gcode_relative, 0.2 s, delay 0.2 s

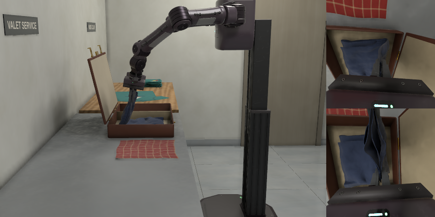R 617 0 199, 19 22 -96, 98 3 20, 6. L 609 154 197, 20 -18 -96, 98 3 20, 6. Base. Camera 393 2112 571, 2 -98 -21, -100 -2 0

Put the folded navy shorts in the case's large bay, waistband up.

T1 G91 G1 X-13.2 Y-0.5 Z-8.2 A0.2 B-1.1 C0.0 S4.3
T2 G91 G1 X-13.1 Y-0.8 Z-7.7 A0.0 B-1.4 C0.0 S0.0
